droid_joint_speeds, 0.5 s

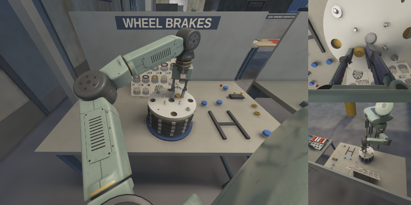R joints 5 110 74 88 70 105 125, 538 -409 180, 0 0 -100, 69 72 0, 35. Torso joints 618. Base. Head -34 40. Camera 226 -48 507, 63 -43 -64, -56 -83 0

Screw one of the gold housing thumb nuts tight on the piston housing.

[-0.05, 0.20, 0.20, 0.00, -0.20, -0.18, -2.00, 0.71, 0.000, 0.000, 0.000, 0.000, 0.00, 0.00]
